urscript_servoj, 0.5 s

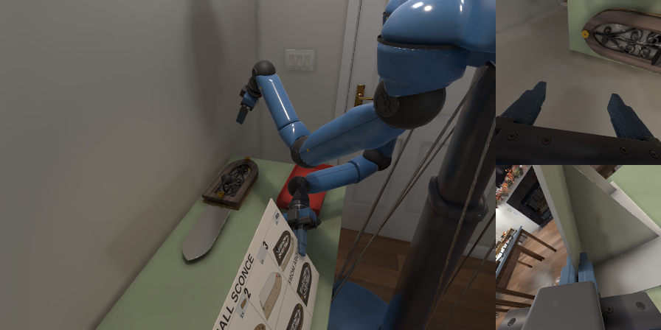R joints -45 -5 96 68 -63 -46, 255 214 111, -25 91 -32, 86 5 -50, 7. L joints -41 42 88 -3 -95 39, 587 -215 331, 47 -34 -82, 10 94 -33, 94. Torso joints 735. Base. Camera 145 800 766, 34 -78 -53, -92 -38 -4
servoj([-0.7776, -0.0895, 1.6797, 1.1859, -1.0933, -0.8098]) # right
rq_move(236) # right
servoj([-0.7205, 0.7368, 1.5413, -0.0512, -1.6625, 0.6844]) # left
rq_move(0) # left
set_torso([0.735])
set_base([0.000, 0.000, 0.0000])

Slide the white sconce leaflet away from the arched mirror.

servoj([-0.8244, -0.0506, 1.6390, 1.1762, -1.0512, -0.7916]) # right
rq_move(255) # right
